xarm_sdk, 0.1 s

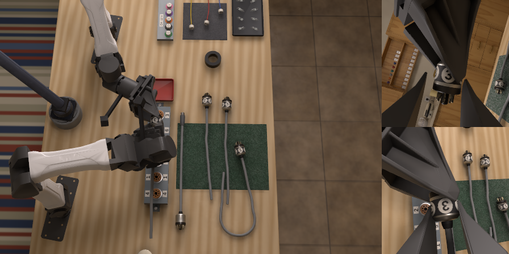R 326 -57 1030, 14 60 -79, 91 23 34, 30. L 322 -40 1029, 94 -32 8, 4 -12 -99, 45. Camera 523 -541 2390, -7 34 -94, 98 19 0
right.set_servo_cartesian([325.9, -57.2, 1030.4, 156.7, -30.8, 116.7])
right.set_gripper_position(340)
left.set_servo_cartesian([322.0, -39.9, 1029.1, -85.5, -5.7, -109.3])
left.set_gripper_position(515)

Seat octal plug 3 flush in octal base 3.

right.set_servo_cartesian([325.8, -57.3, 1030.5, 156.7, -30.8, 116.7])
right.set_gripper_position(227)
left.set_servo_cartesian([319.6, -37.8, 1029.4, -85.3, -6.0, -109.4])
